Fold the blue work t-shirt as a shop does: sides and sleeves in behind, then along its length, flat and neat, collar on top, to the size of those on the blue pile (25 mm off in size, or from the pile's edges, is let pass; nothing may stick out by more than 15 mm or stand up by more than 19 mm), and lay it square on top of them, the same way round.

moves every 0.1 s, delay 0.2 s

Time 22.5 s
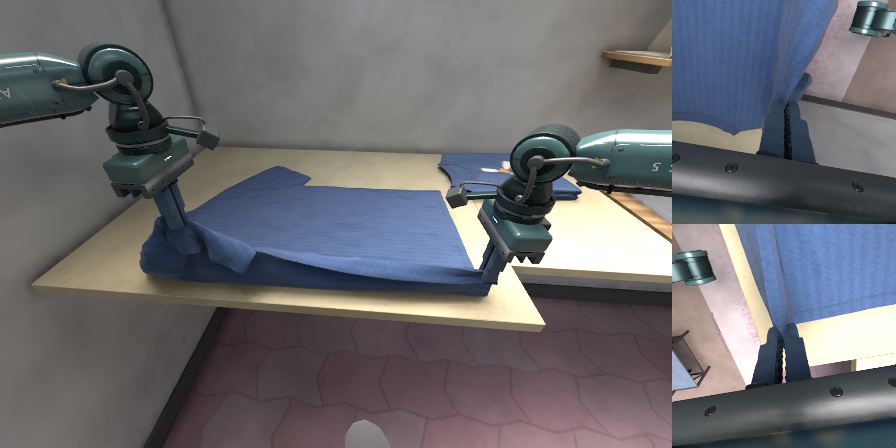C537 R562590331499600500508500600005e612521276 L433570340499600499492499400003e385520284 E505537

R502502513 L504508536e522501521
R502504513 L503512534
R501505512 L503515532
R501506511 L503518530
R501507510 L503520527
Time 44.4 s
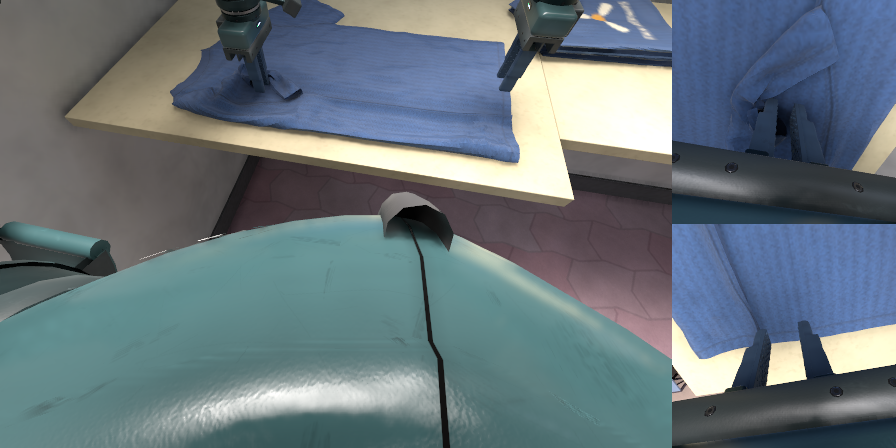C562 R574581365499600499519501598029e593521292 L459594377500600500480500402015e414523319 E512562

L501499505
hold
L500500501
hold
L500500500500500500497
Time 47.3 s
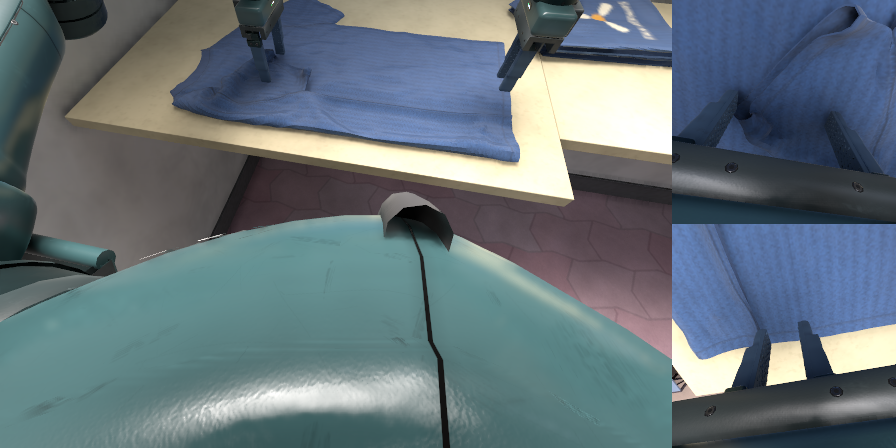C562 R574581365499600499519501598029e593521292 L463593393500600500480500402090e433529325 E512562

hold
hold
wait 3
L499500501500500500497
L497500502501500500492
L493500502
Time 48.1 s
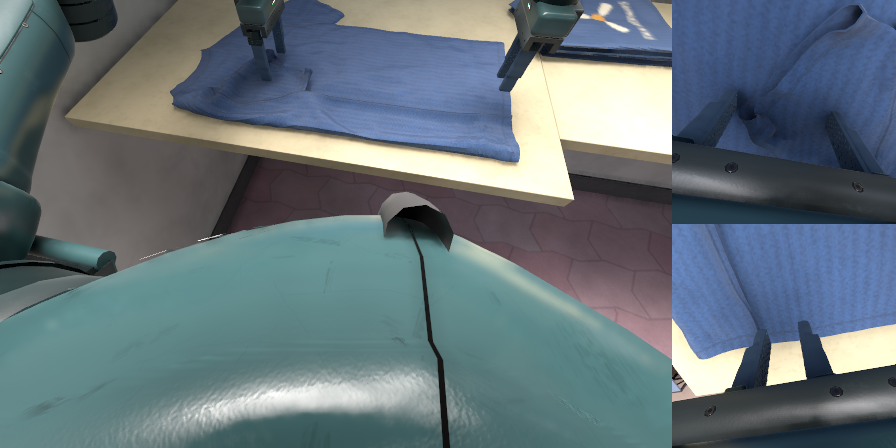C562 R574581365499600499519501598029e593521292 L463593394500600500480500402090e434529326 E512562

L490499503501500500490
L488499505502500500500
L488499506503500500488
L490499506504500500500
L493499507505500499487
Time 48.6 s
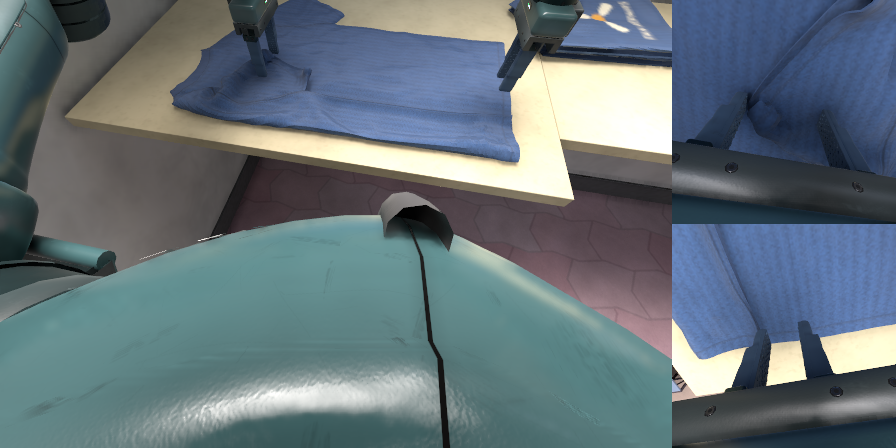C562 R574581365499600499519501598029e593521292 L459593396500600502480502402072e432529325 E512562

L496498507506500498500
L497498508507500498487
L499499508507500499500
L501499510506500499492
L502499514507500499500
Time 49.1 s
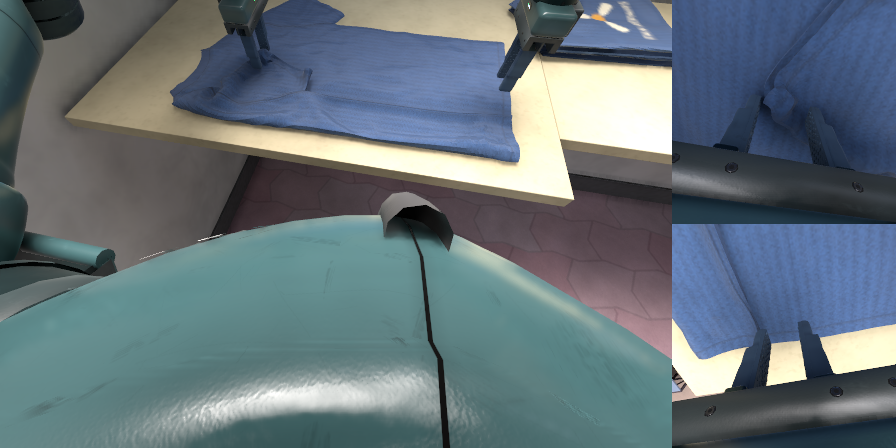C562 R574581365499600499519501598029e593521292 L456592399502599512480512403042e426528324 E512562

L504499517507500499497
L504499518507500498500
L504499519506500498500
L503497516504500499500
L503495511502500500500
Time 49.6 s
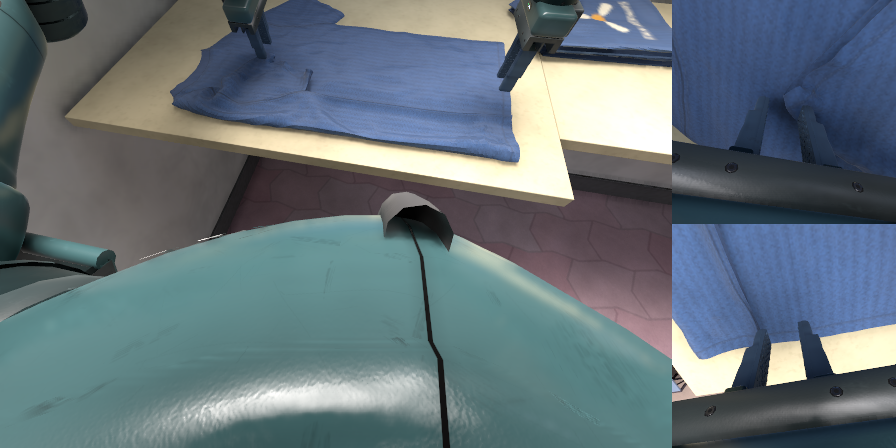C562 R574581365499600499519501598029e593521292 L457591407504597524480524405031e427529324 E512562

L501490507500500500500
L500485506499500501500
L501481505498500501500
L501481504
L500483502499500500500
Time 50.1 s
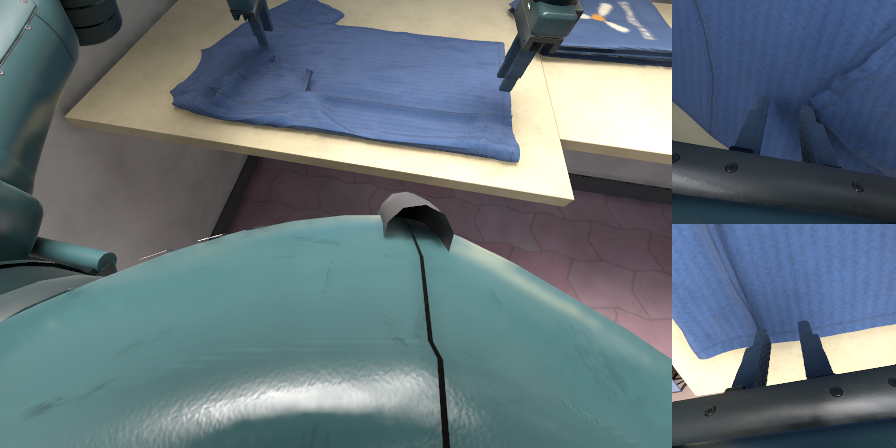C562 R574581365499600499519501598029e593521292 L458587413505596527481527406031e435530326 E512562

L499486501499500500500
L499490500499500500500
L500494500
hold
hold
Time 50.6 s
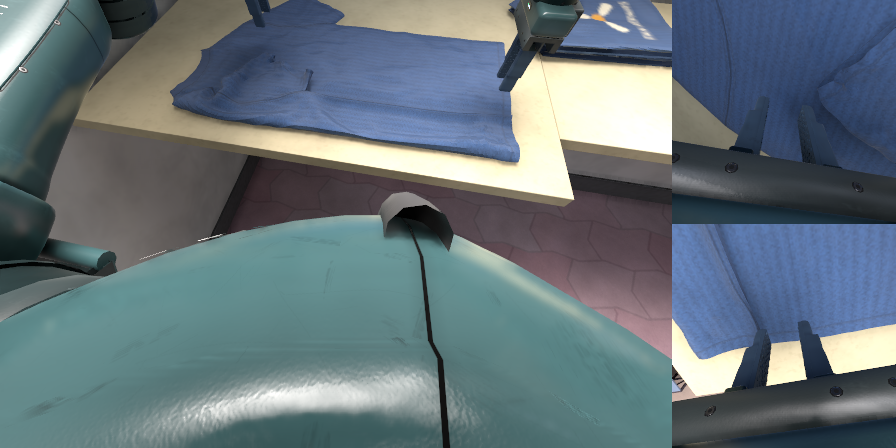C562 R574581365499600499519501598029e593521292 L458579414505597524480525405031e444529326 E512562

hold
hold
L500500500 B506502497
B517506492
B530509487
B542512482
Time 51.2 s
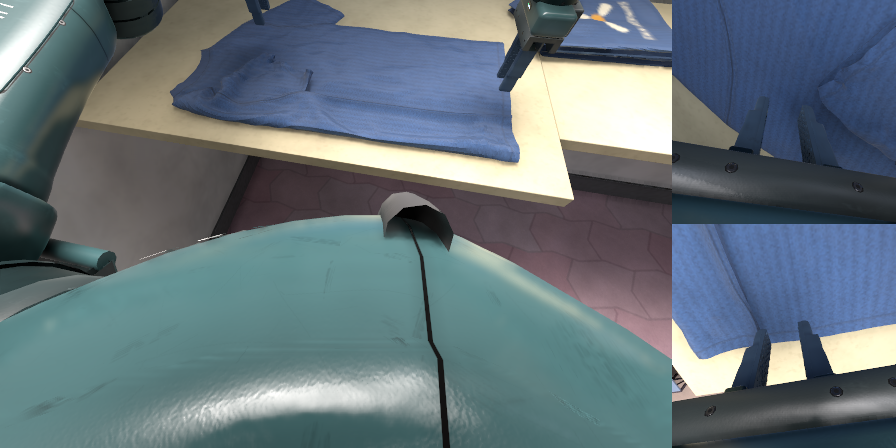C562 R574581365499600500519501598029e593521292 L458578414505597524480525405031e446529327 E512562

B551515478
B558517475
B561517474
B562517473
B560517473
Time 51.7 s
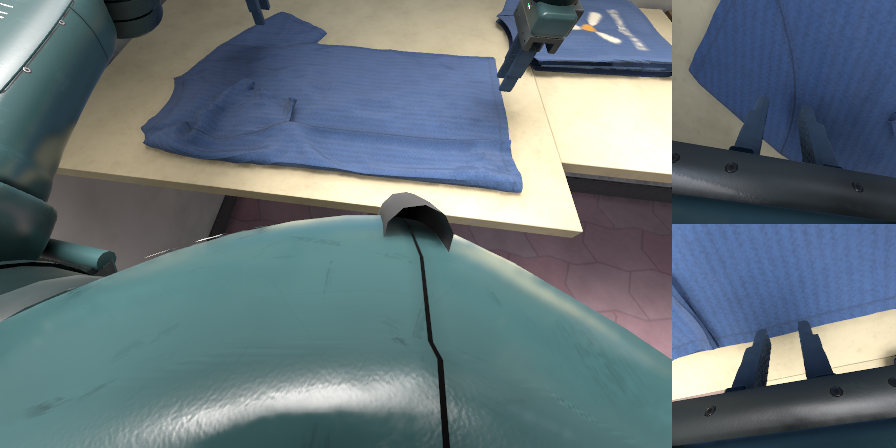C562 R574581365499600500519501598029e593521292 L458578414505597524480525405031e446529326 E512562

B556516475
B549514479
B540512483
B529509487
B517505492
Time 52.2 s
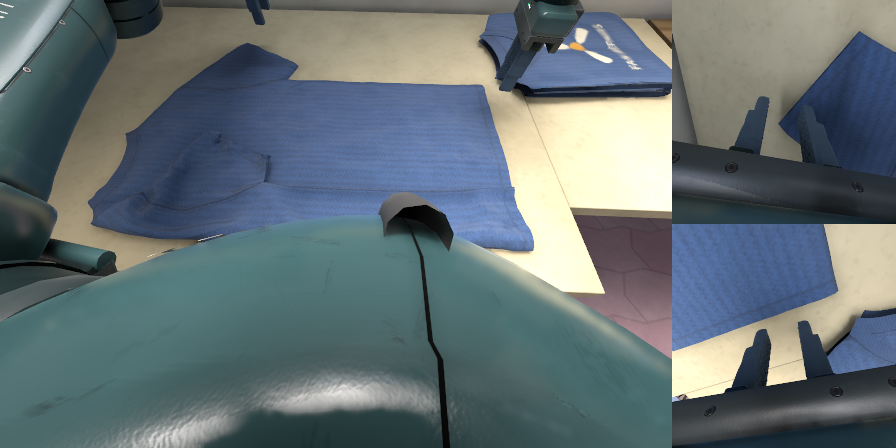C562 R574582365499600499519501598029e593521292 L458579414505597524480524405031e446529326 E512562

hold
hold
hold
hold
hold
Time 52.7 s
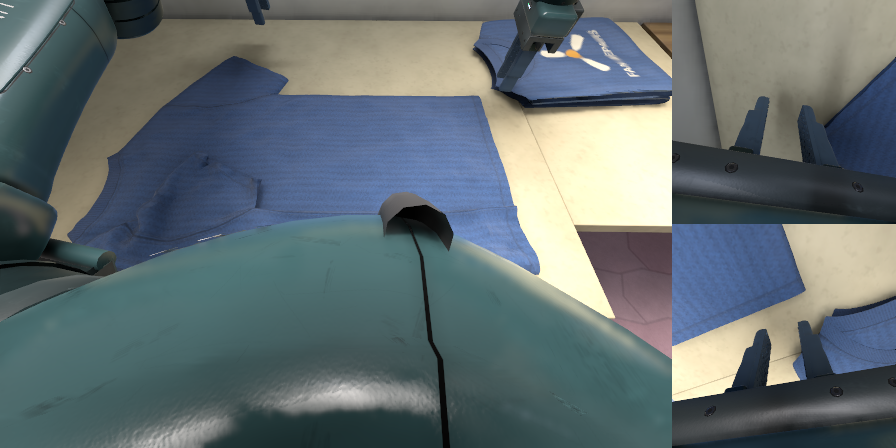C562 R574581365499600499519501598029e593521292 L458578414505597524480524405031e446529326 E512562

hold
R498500500 L497500499499499500500
R496500501500499500500 L494501497
R493501502500497500500 L489502494497498500500
R490501503500496500500 L483502491496496501500
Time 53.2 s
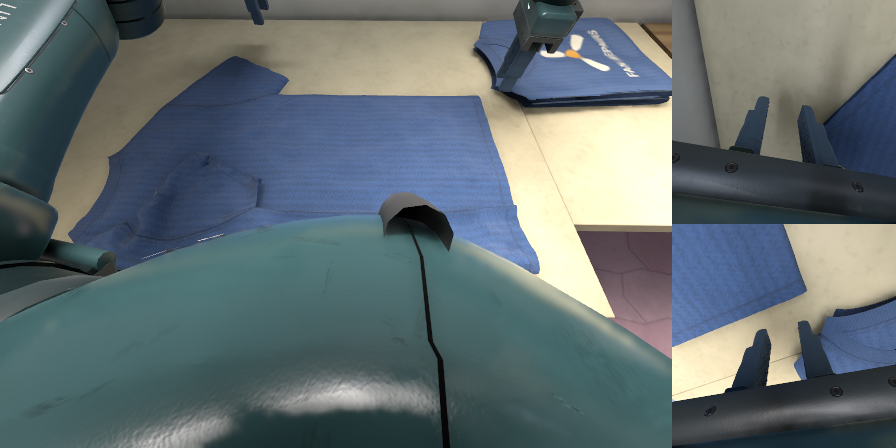C562 R574581365499600499519501598029e592521292 L457579413504597523481524405031e446529326 E512562

R489502503500495500500 L482504489495495501500
R489503503500495500503 L479505488494495500500
R489504503501494500500 L480507487493495500500
R491505504501494499500 L483509487493495501500
R493506503500495499500 L486510487494495501500
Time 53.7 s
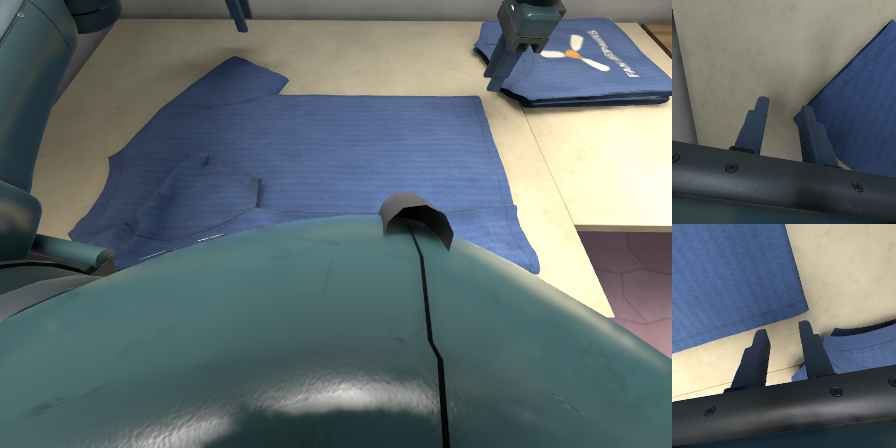C562 R569583366499600499511501599032e589522294 L448580408502599515488516402031e436527326 E512562

R495507502500496500500 L487511487494495501500
R496510502500497500500 L488514488495496500500
R497513502500498500500 L491517488495497500500
R497515501500498500500 L493518489496498500500
R499514501 L495517491496498500500
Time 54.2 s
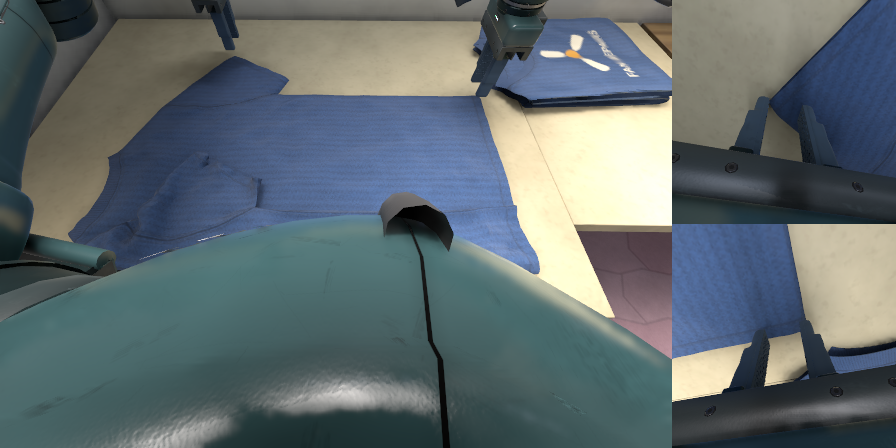C562 R565587368500600500503500600032e587524295 L441587401500600505497505400031e429529325 E512562

R500511500500499500500 L497513494
R500507501 L499509496
R500503500 L499503498
hold
L500500500499500500500
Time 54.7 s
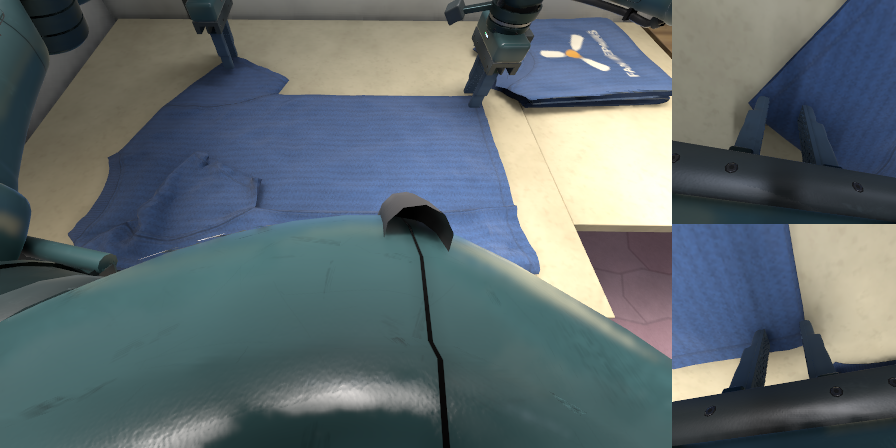C562 R565592368500600500501500600032e586527296 L439594398500600501499501400031e425532324 E512562

L500500500
hold
hold
R500501499 L500501500
R500503498 L500503500
R500504499 L500504500
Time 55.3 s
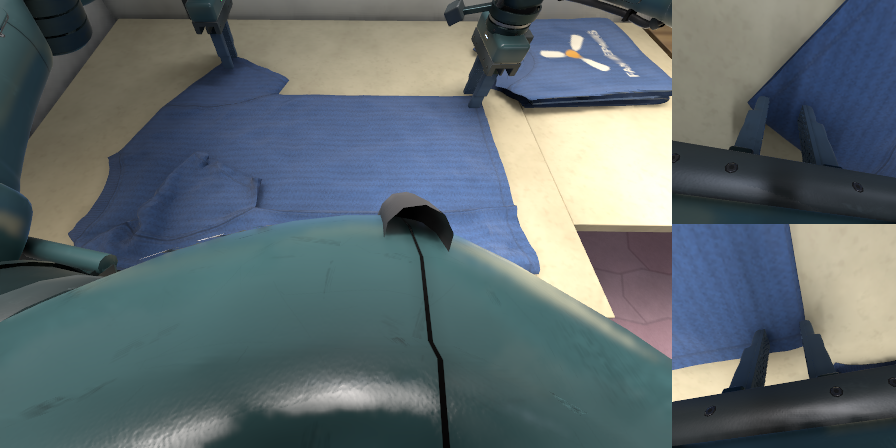C562 R565593368500600500501500600032e586527296 L439594398500600500499500400031e426532324 E512562

R500504500 L500504500
R500503500 L500503500
R500503500 L500503500
R500504500 L500504500
R500504500 L500504501
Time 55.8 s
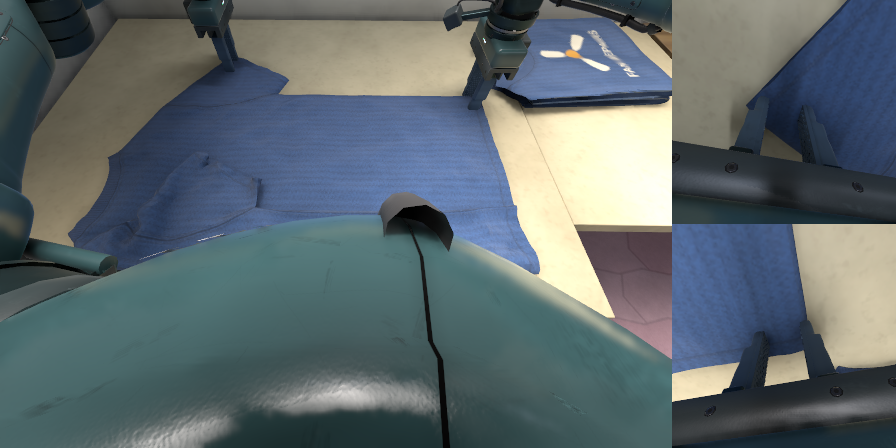C562 R565594367500600500501500600032e586528296 L439595398500600500499500400031e426533324 E512562

R500504500 L500504500
R500505500500500500492 L500504500500500500494
R500504499 L500504499
R500504497500500500490 L500504498500500500490
R500504497500500500494 L500504497
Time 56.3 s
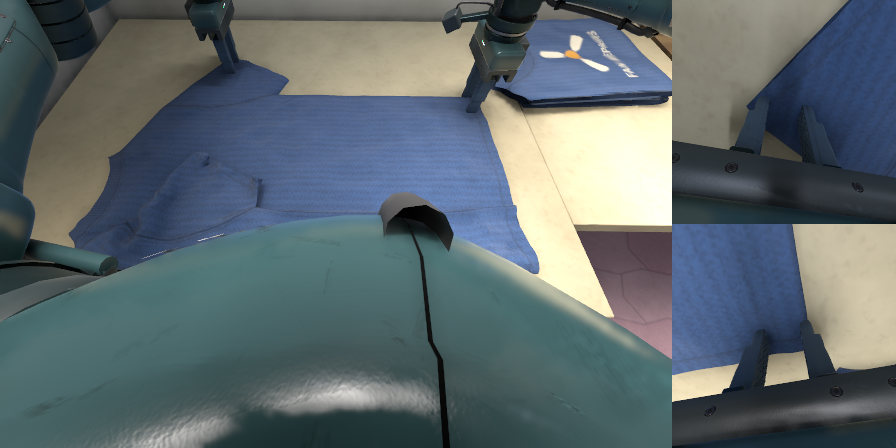C562 R565595368500600500501500600028e586528297 L439596398500600500499500400026e426534325 E512562

R500504496500500500490 L500504497500500500490
R500504496 L500504496
R500505496499500500494 L499504496499500500494
R500504496499500500494 L499504496499499500495
R500504496 L499505496
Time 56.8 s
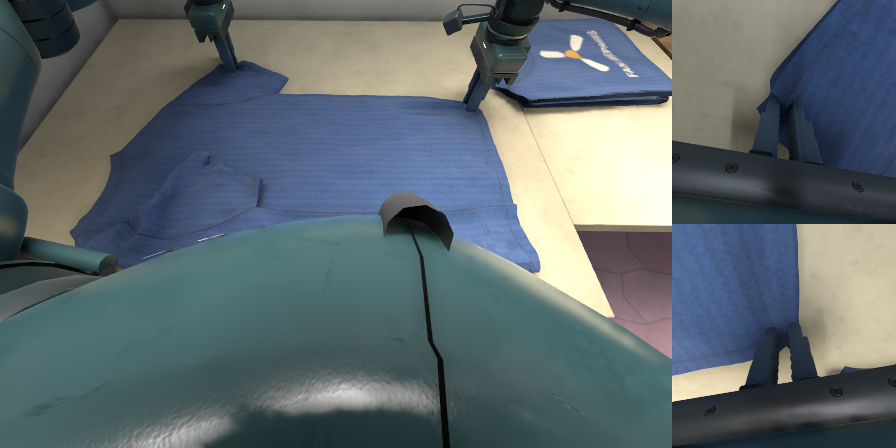C562 R565595366500600501501499600009e589527295 L439596396500600501499501400007e422532324 E512562

R500504496 L499504496
hold
hold
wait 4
R500503498499499500500 L499502498499501501500
R500502498 L499498497
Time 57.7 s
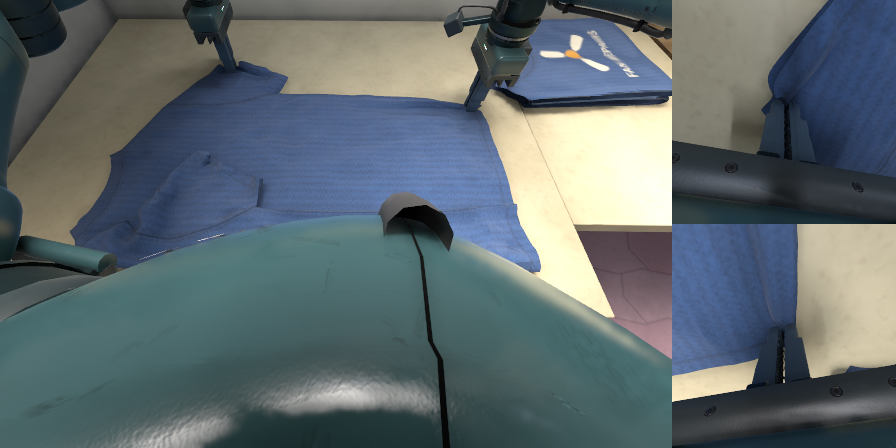C562 R565595365500600501501499600004e590527294 L439596395501600501500501400003e420532323 E512562

R500500498 L499491496499500501495
R500497498 L499484495
R500494497 L500476493
R500491496 L499471490
R500490495 L499468487
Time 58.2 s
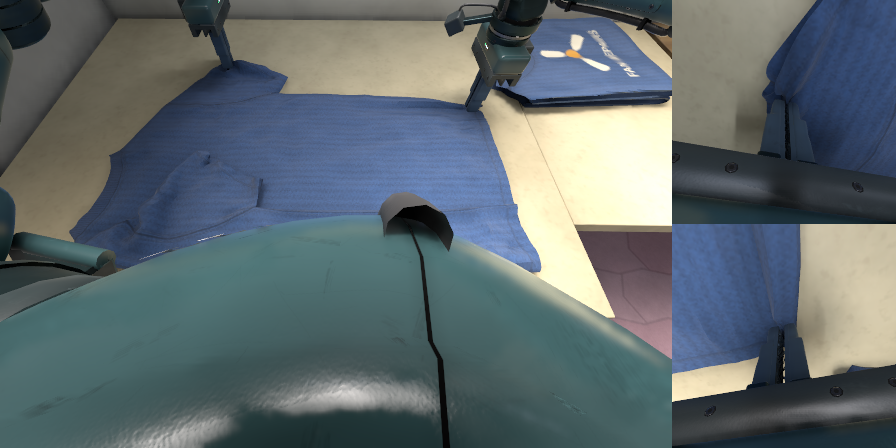C562 R565594364500600500500500600004e591526294 L439591393499600500499500400002e418529322 E512562

R500490494 L499468484
R500490493 L499469481
R500490493 L499470478
R500491492 L499472476
R500492491 L499475475
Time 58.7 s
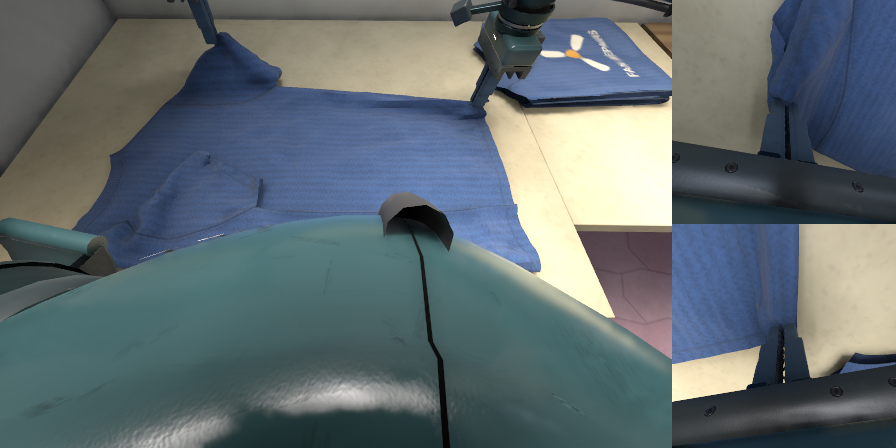C562 R565589360500600500500500600004e593523292 L438575385499600500499500400002e409521317 E512562

R500493491 L499478473499500500500
R500494490 L499480472
R499495489 L498483470
R500496489 L498486469e482493483
R500497490 L499489469
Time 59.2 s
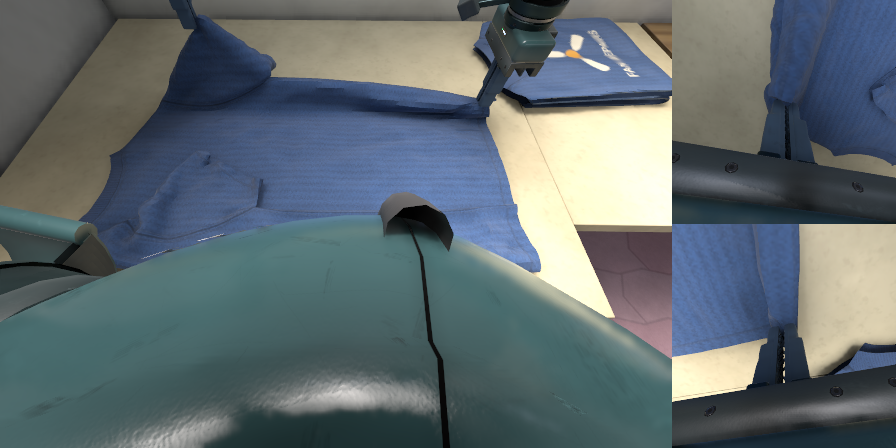C562 R565585355500600500500500600004e597520289 L438562371499600500499500400002e399515309 E512562

R500498490 L499492471
R500498491 L499495475
R500499493 L499498480
R500500495 L499499487
L499500493
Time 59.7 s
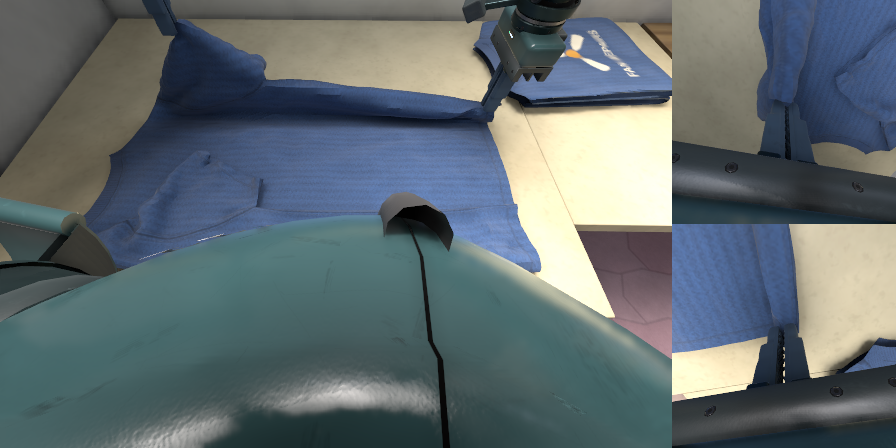C562 R565583350500600500500500600004e601518286 L437557356500600500499500400002e390514300 E512562

R500500499 L500500497
hold
hold
hold
L500500500
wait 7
B499500500
R500500501 L501500502 B498499501
R501500502 L501500505500501500500 B497498503
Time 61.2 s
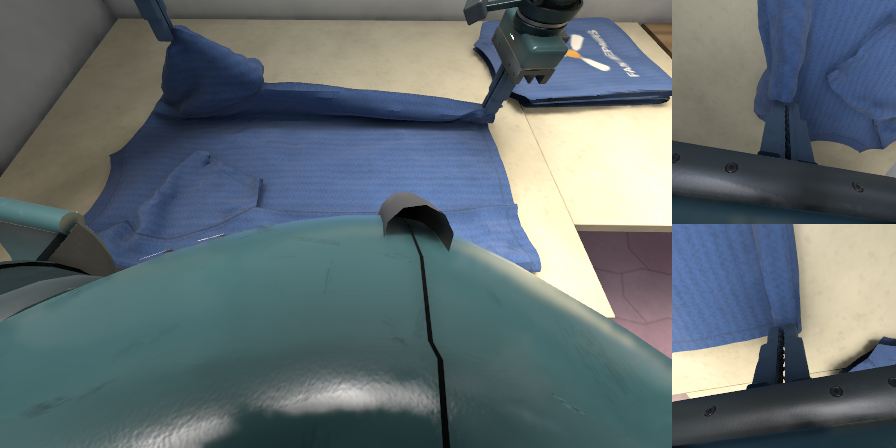C562 R565583349500600500500500600004e602518285 L437557353500600500499500400002e388515298 E512562

R502500503500501500500 L502500507 B496496505
R503500503500502500500 L503500510500501500500 B494495507
R503500504500502500500 L504500511500502500500 B493494508
R504500505500502500500 L504500513500502500500 B492494509
R504500506500502500500 L505500516500502500500 B490493510
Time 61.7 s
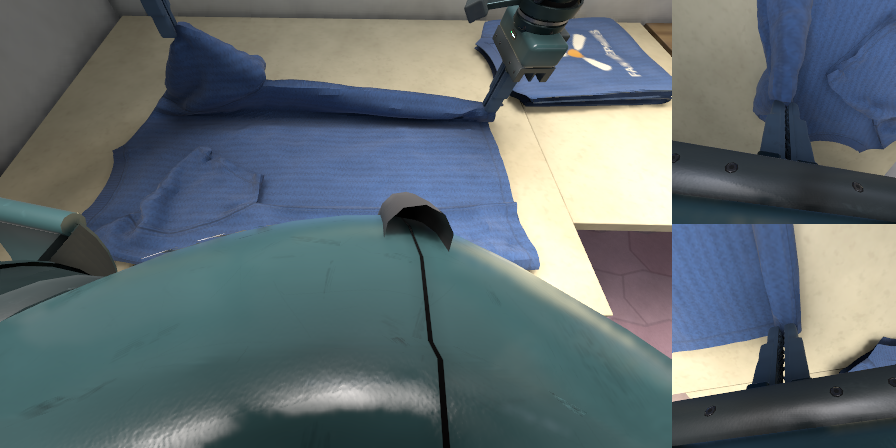C562 R565583350500600500502500600004e602518285 L438557356500600499498499400002e390514300 E512562

R505500507500502500500 L506499517500502500500 B489492512
R505500507500502500500 L506499518501503500500 B488491513
R505500507500503500500 L506500519501503500500 B488490513
R506500507500503500500 L507500520500502500500 B488490513
R507500508500503500500 L508500520500502500500 B487490514
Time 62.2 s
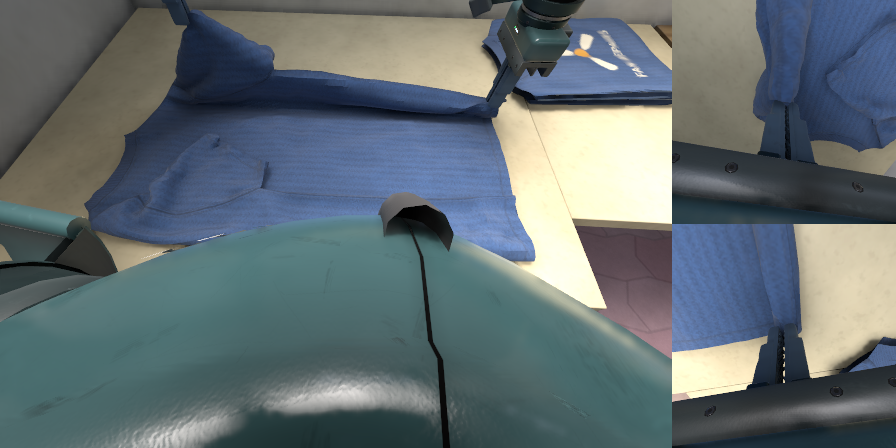C562 R568583354500600499506501600004e600519287 L441557364500600499493499400002e396513306 E512562

R506501508500503500500 L508500520501503500500e518496511 B487490514
R505500507500503500500 L507500519501503500500e518496510 B487490514
R506500507500502500500 L507499519500503500500 B488491513
R506500507500502500500 L507501518500503500500 B488491513
R505500506500502500500 L507501517 B489492512
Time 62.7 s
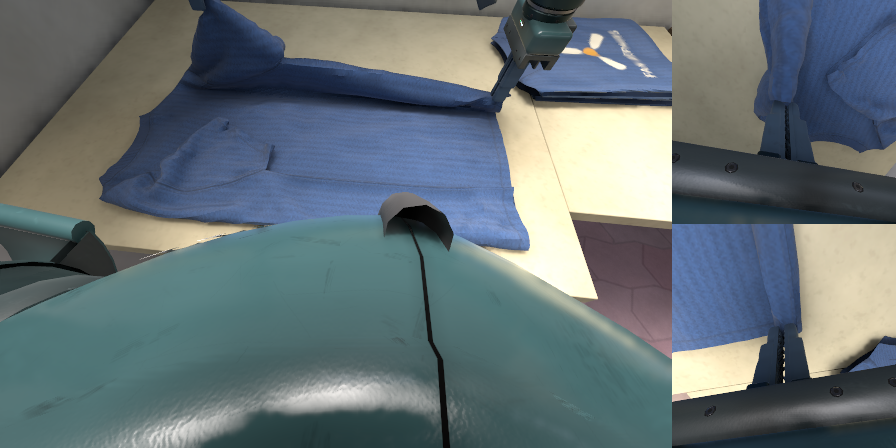C562 R571583358500600499511501599004e598520288 L445557375500600500488500401002e405512312 E512562

R505499505501502500500 L507500515501502500500 B490492511
R504500505501502499500 L506500513500502500500 B491493509
R504500505500502499500 L505500511500502500500 B493494508
R503500503 L504499509 B494495507
R502500503500501500500 L503500508 B495496506
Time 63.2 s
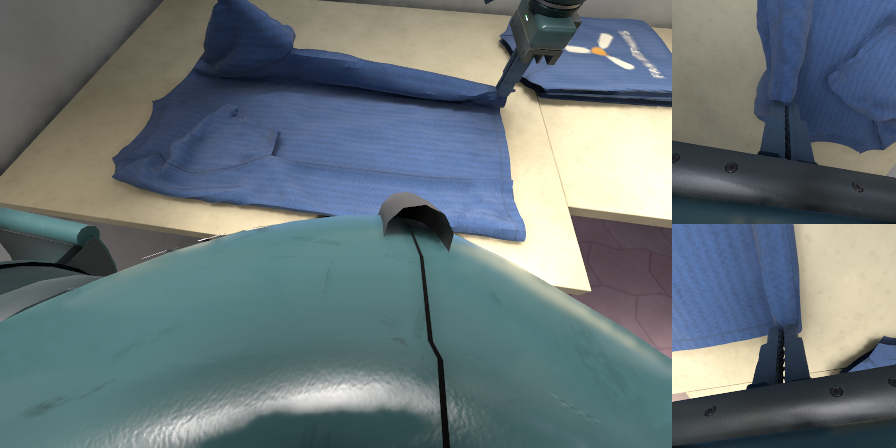C562 R573583361500600500515500599004e597521289 L448557383500600499484499401002e415512317 E512562

L502500505 B496498504
R501500501
L500500501500501500500
hold
hold
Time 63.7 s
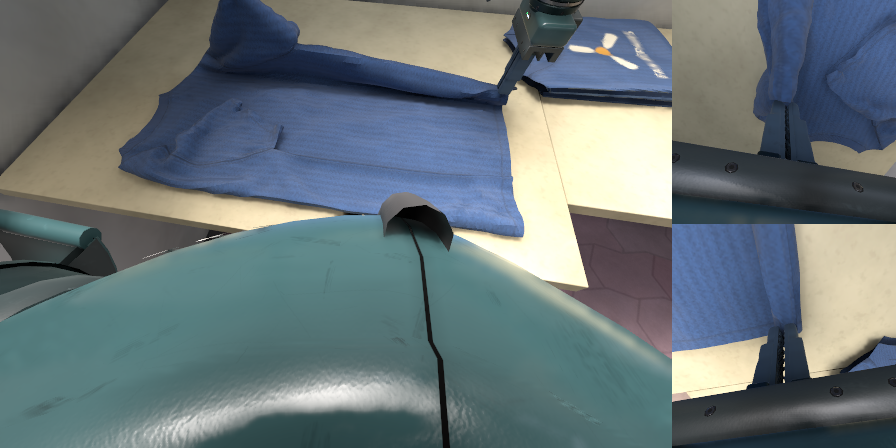C562 R574583362500600500517500599004e596521290 L449557387500600499483499401002e420513319 E512562

hold
R500500499 L500500498
R500500498500501500500 L499500495501499500500
R499500497 L498500489
R499500495 L496501484
